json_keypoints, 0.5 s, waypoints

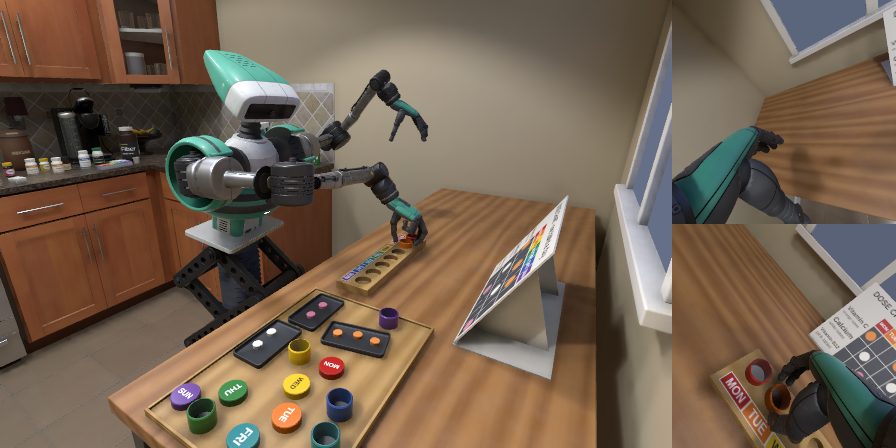R 525 123 44, -1 -2 -100, 98 21 -1, 46, tips 15 17 124, 24 77 125, 6 78 125, -10 42 57, -22 41 52. L 431 421 309, 1 0 -100, -91 -42 -1, 96, tips 15 12 123, 21 -106 124, 4 -106 125, -13 -107 122, -28 -104 102. Base. Camera 776 -893 464, -41 85 -34, 90 43 0
{"right": {"points": [526.1, 124.6, 163.9, 492.7, 115.5, 44.4, 556.9, 129.5, 43.4], "thumb": [14.6, 16.6, 124.5], "index": [23.8, 76.7, 125.5], "middle": [6.0, 78.0, 125.3], "ring": [-9.8, 42.0, 56.6], "little": [-22.1, 41.1, 52.1]}, "left": {"points": [429.5, 420.8, 428.7, 378.0, 396.5, 308.2, 483.1, 445.6, 309.3], "thumb": [15.1, 12.0, 123.1], "index": [21.1, -105.7, 124.2], "middle": [4.0, -106.2, 125.3], "ring": [-12.5, -106.9, 121.6], "little": [-28.1, -104.4, 102.2]}, "base": [0.0, 0.0, 0.000]}

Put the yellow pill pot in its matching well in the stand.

{"right": {"points": [526.1, 123.7, 184.6, 490.1, 114.1, 65.2, 559.4, 129.2, 64.2], "thumb": [14.6, 13.8, 124.5], "index": [23.7, 80.1, 125.5], "middle": [6.0, 79.7, 125.3], "ring": [-9.8, 40.8, 65.0], "little": [-21.4, 39.2, 59.0]}, "left": {"points": [429.3, 420.6, 428.9, 377.9, 396.2, 308.4, 483.0, 445.4, 309.5]}}
